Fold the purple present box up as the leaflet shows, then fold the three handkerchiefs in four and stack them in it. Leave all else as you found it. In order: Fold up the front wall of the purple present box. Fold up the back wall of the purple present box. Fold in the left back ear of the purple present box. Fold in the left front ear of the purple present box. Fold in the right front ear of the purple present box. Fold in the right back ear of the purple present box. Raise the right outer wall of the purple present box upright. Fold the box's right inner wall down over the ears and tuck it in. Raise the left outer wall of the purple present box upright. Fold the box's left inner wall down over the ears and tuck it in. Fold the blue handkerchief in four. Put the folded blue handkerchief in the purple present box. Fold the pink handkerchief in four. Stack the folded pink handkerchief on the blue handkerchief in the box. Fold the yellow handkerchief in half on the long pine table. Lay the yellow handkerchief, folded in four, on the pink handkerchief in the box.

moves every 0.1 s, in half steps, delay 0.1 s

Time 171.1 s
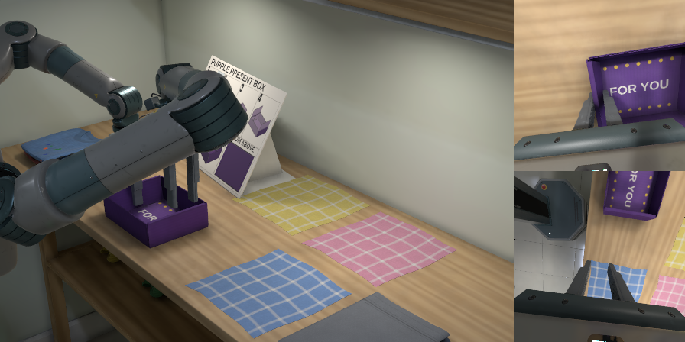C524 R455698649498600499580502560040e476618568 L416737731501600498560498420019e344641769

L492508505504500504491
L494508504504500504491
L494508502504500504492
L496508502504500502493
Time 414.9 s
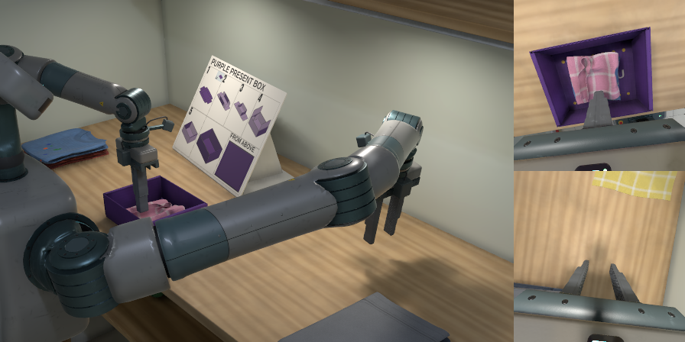C524 R560722649488598517580499560050e530651560 L423731706500600499557499418000e343645730

L478520524
L479522521
L485524517
L491526511
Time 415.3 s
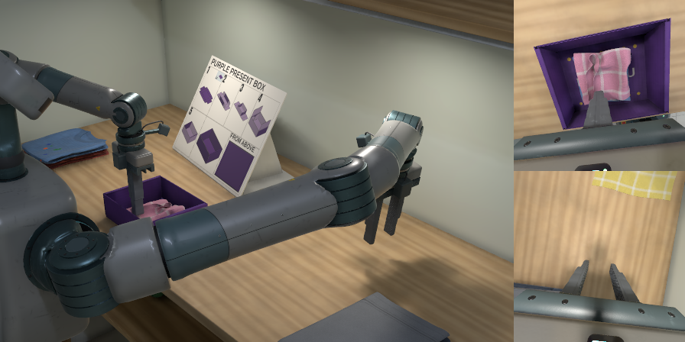C524 R560722649488598517580499560050e530651560 L420734710500600499557500418000e339648730

L496526504
L498520500
L500514498
hold
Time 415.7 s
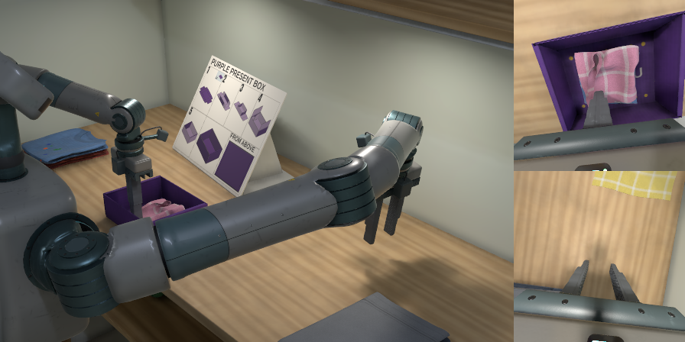C524 R560722649488598517580499560050e530651560 L419739712500600499557500418000e339651731

hold
hold
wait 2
L498498498
L500488498
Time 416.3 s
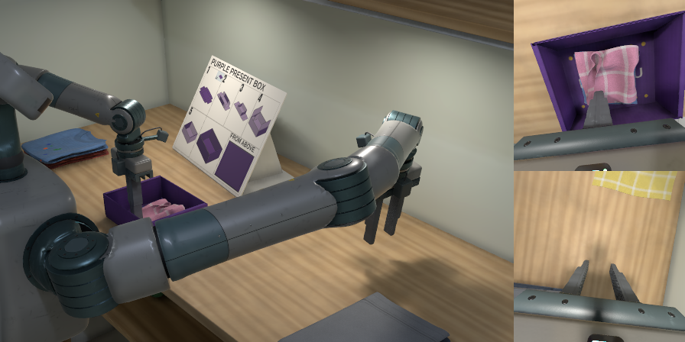C524 R560722648488598517580499560050e530651561 L419739711500600500557500418000e339651731

L504466498
L510446499
L530432502e526462496
L550432505
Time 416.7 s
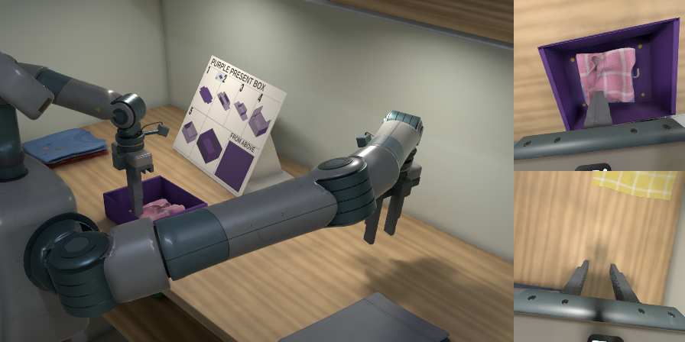C524 R560722649488598517580499560050e530651560 L420734712500600500557500418000e338650731

L577448511
L593466514
L593488514
L581504513
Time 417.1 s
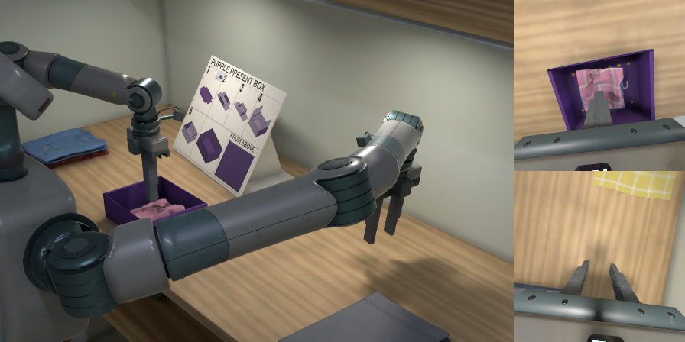C524 R560722648488598517580499560050e530651560 L432726714500600500557500418000e348643730

L555518512
L531526514
L505528520e510512503
L490526525e492514505
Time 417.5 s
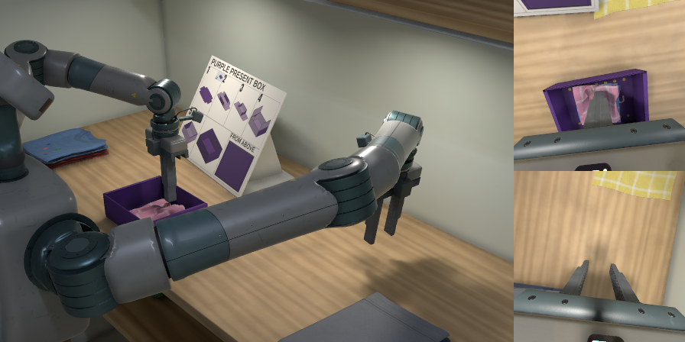C524 R560722648488598517580499560050e530651560 L441729716499600499557500418000e358643730

L480524527e484512503
L478522528
L480526523
L485528517
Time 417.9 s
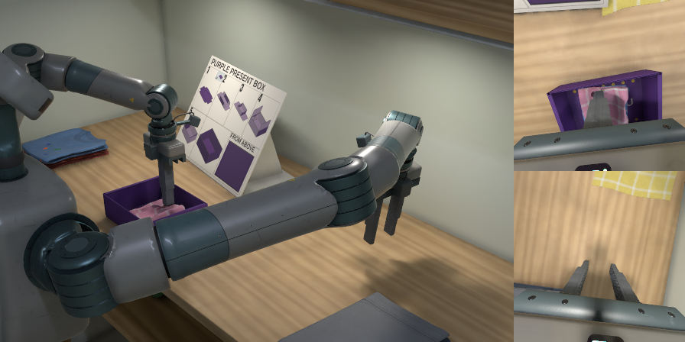C524 R560722648488598517580499560050e530651560 L438733720500600499557500418000e356645731

L491530509
L494526502
L498520498
L498514498
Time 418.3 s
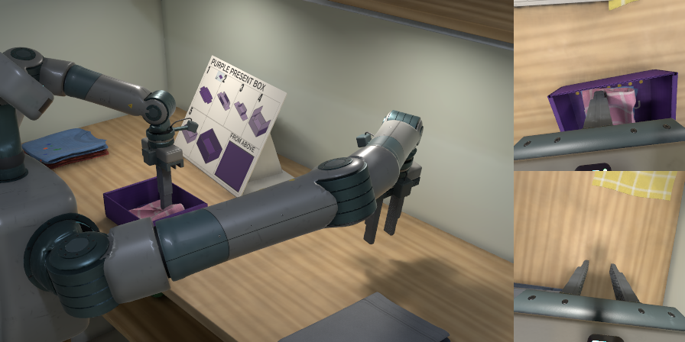C524 R560722648488598517580499560050e530651560 L436738722500600499557500418000e355648732

hold
L498508498
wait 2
L498506498
R498498498500500500497 L498504498
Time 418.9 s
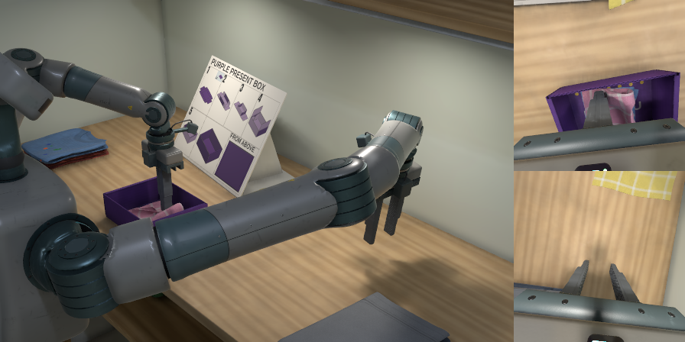C524 R560722648488598517580499560050e530651560 L437739722500600500557500418000e355648732

R500498498500500500497 L496498500
L496486500
R498498498 L496462500
R494498500502500500494 L498438498
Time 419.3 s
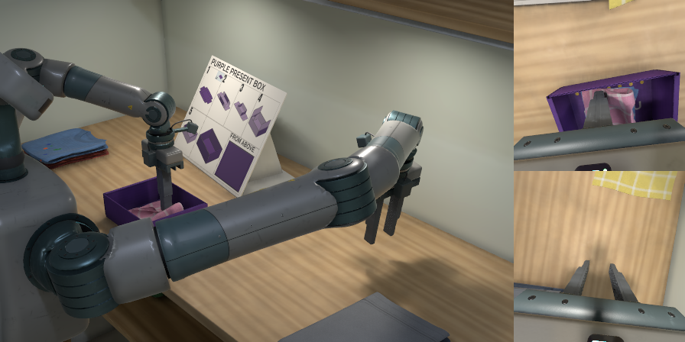C524 R560722648488598517580499560047e530651560 L436738722500600500557500418000e354648732

R490500505 L504416496
R487500509502500500495 L506414496500502500500e505462492
R483504515 L514428499502510500500
R479504517500500500494 L518446501502516500500
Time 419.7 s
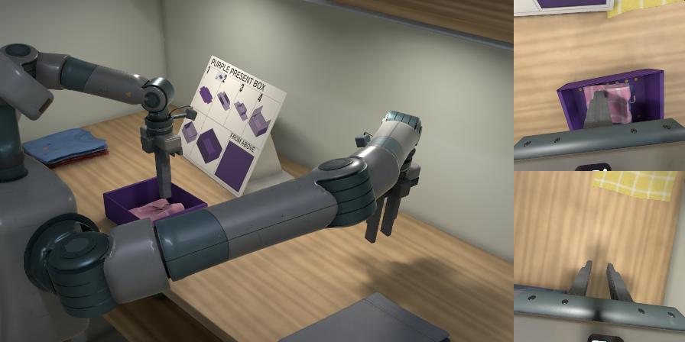C524 R559722649488598518580499560036e530651560 L437728722500600500557500418000e353644731

R477506520502500500500 L522460503502524500500
R475506522502500500493 L524464502502526498500
R474506524 L526468502502530498500
R472506526502500500494 L530474502504532498500
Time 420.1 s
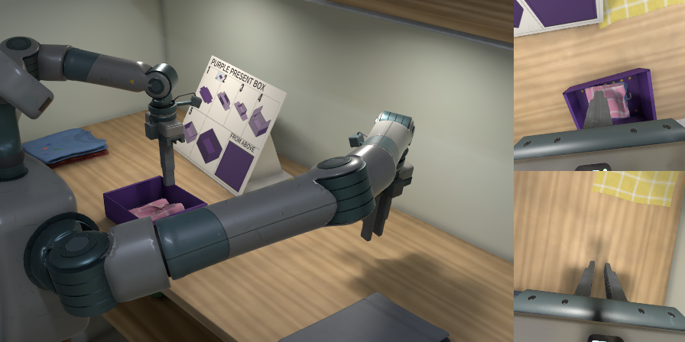C524 R556723653488598518580499560023e529652562 L440720723500600500548500412000e355640730

R468508528 L534484504504534498500
R466510532502500500494 L538492505504536498500
R462510535 L543496507504540498500
R461510539502500498500 L547496507504542498500
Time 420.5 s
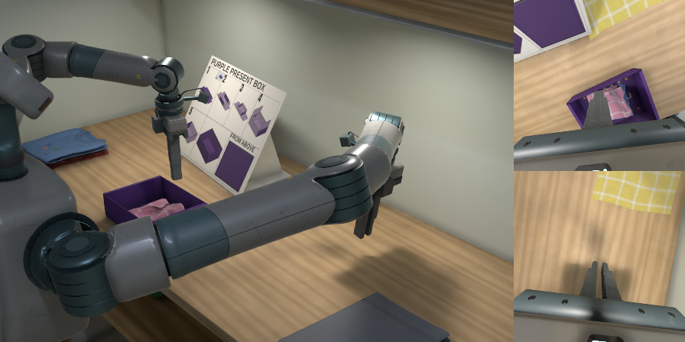C524 R551724657488598519580498560011e528652565 L445717724502600502531501405000e359639730

R457510541 L551498507504546498500
R455512543502498500496 L553498506504548496500e550500495
R453512545504500500500 L557498508506550496500
R451514545504500500497 L559498508506550496500
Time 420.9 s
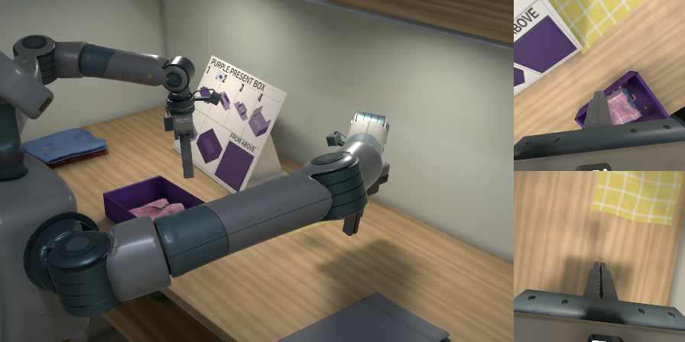C524 R545726664489598519580497560004e527653569 L453717725503600503507503400000e366640729

R449512548e483506541 L563496508506550496500
R451512547e479504548 L563498508504550498500
R451512547 L565496508504550496500
R453512545502500500500 L563500510504550496500
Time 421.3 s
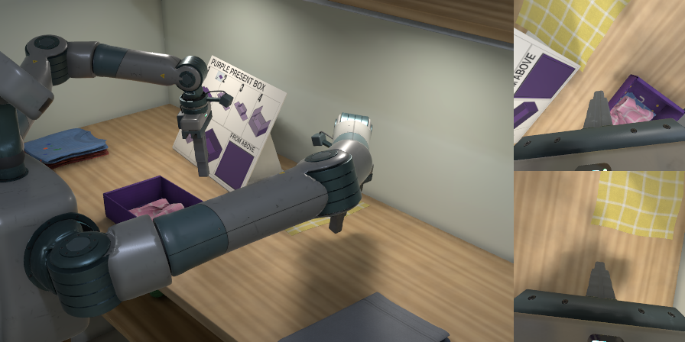C524 R538729671489597521580496560000e525653575 L461717727506600504483505402000e373640728

R453514545 L561502510506548496500
R453512543 L559506508506548496500
R455512543 L555514506506544498500
R457510539 L551522507504542498500
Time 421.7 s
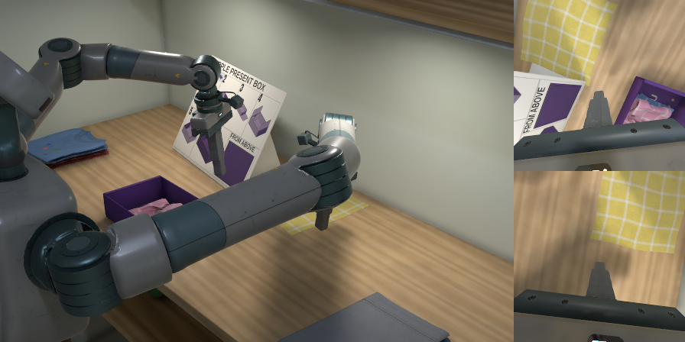C524 R530731679489597521580496560000e522654582 L472718729509599504455508411000e381642727

R460510537502498500500 L547530507504538498500
R464510534 L544536505504536496500
R468508530 L540540503504534496500
R470506528 L534542504504530498500
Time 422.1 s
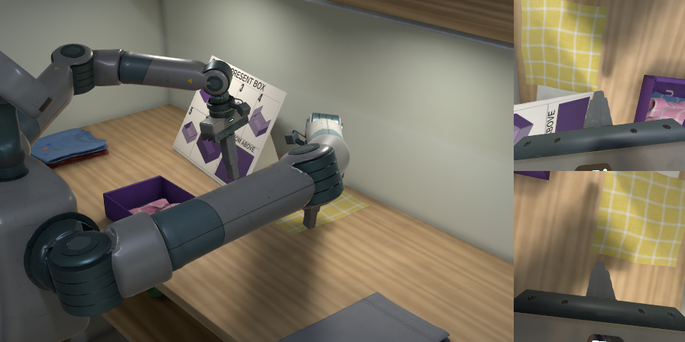C524 R524733686489597522580496560000e518656587 L480722730511599504436510424000e388646726

R472506524 L530542502504528498500
R475504522 L528540502502524498500
R477504520 L526538502502520498500
R479504517 L522536503502514498500
